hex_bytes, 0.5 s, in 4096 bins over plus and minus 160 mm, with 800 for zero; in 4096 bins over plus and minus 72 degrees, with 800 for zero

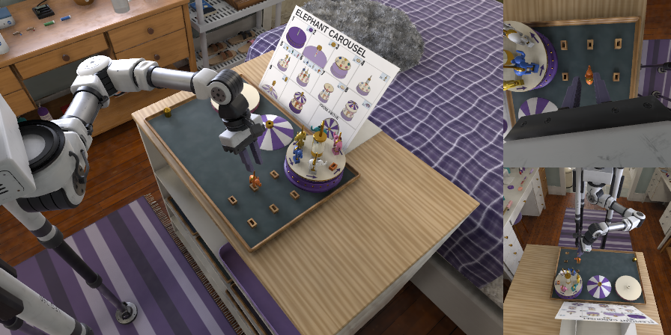R 6 737 593, 29 92 -26, -66 -1 -75, 24. Base. Camera 858, 0 79 62, 100 0 0

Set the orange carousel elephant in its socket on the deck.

7D580385A800800800C7F800800800
